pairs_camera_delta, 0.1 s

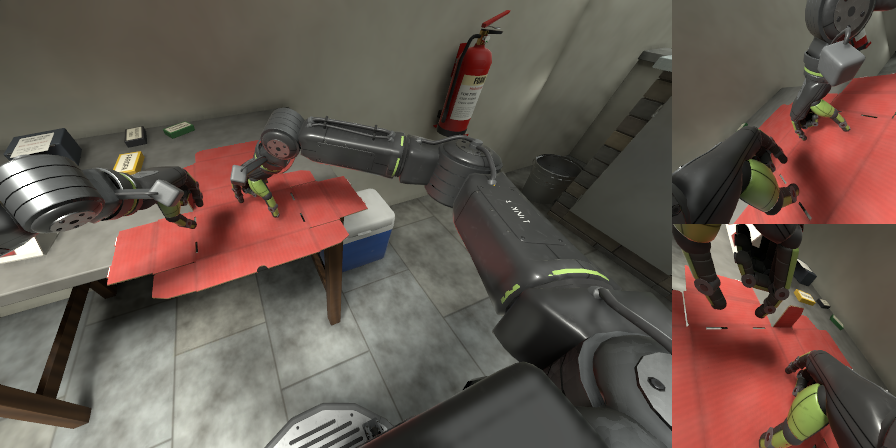R -185 -44 598, 0 68 73, -88 -34 33, 61, tips 15 -5 124, 15 98 125, 6 43 74, -10 40 66, -21 39 60. L -270 -23 486, 5 50 86, -1 86 -50, 19, tips 15 -23 124, 15 -71 125, 6 -44 75, -10 -40 66, -21 -39 59. Base. Camera 424, 0 -70 -72

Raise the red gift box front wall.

R: position x=+4 y=-9 z=+8 rotation rx=+1.5 ry=-11.1 rz=-11.6 grip=-5 thumb thumb_x=+0 thumb_y=+4 thumb_z=+0 index index_x=+0 index_y=-3 index_z=+1 middle middle_x=+0 middle_y=+0 middle_z=+0 ring ring_x=+0 ring_y=+0 ring_z=+0 little little_x=+0 little_y=+0 little_z=+0 | L: position x=+49 y=+36 z=-16 rotation rx=+3.6 ry=+0.6 rz=+3.9 grip=+5 thumb thumb_x=+0 thumb_y=+4 thumb_z=+0 index index_x=+0 index_y=-3 index_z=+0 middle middle_x=+0 middle_y=+0 middle_z=+0 ring ring_x=+0 ring_y=+0 ring_z=+0 little little_x=+0 little_y=+0 little_z=+0
